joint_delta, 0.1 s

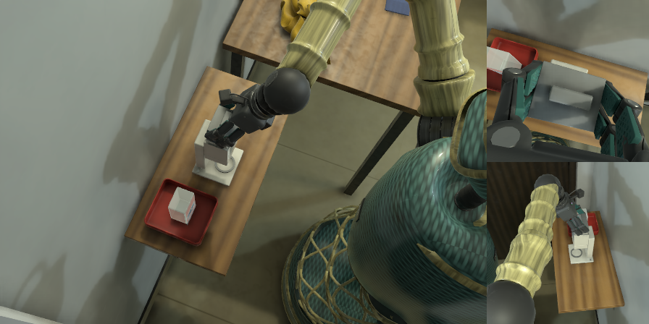R joints 143 34 69 128 100 69 91, 573 -11 217, 51 6 -86, 1 -100 -6, 70. Torso joints 415. Camera 402 462 1193, 9 -38 -92, -93 -35 5

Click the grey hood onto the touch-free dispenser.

R497497498499495497503485
